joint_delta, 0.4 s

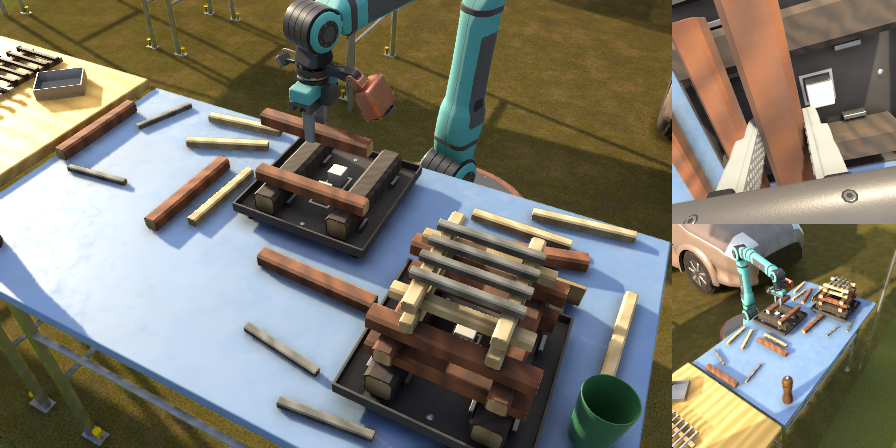R joints 23 -9 103 0 86 -107, 527 -194 180, 1 0 -100, -100 10 -1, 32. Base. Camera 1428 260 849, -67 -30 -68, -41 91 -1

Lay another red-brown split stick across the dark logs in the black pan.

R502413608498485487468
